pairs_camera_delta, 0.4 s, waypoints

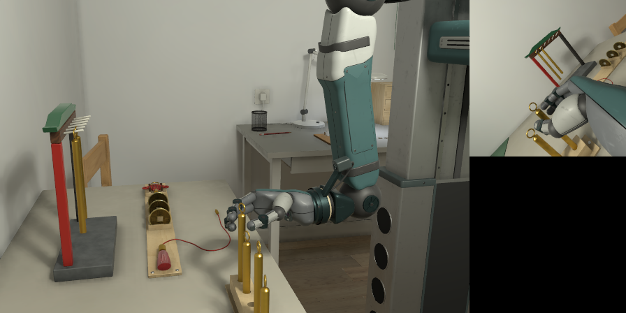R 14 104 745, -57 29 -77, -82 -14 56, 22, tips 15 28 125, 21 65 126, 4 66 126. Base. Camera 1217, 0 -97 -25

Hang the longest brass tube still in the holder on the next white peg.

position x=+0 y=+0 z=+0 rotation rx=+0.1 ry=+0.0 rz=-0.1 grip=-13 thumb thumb_x=+0 thumb_y=+7 thumb_z=+0 index index_x=+0 index_y=-6 index_z=+0 middle middle_x=+0 middle_y=-6 middle_z=+0 | base forward=+0 left=+0 turn_left=+0.0
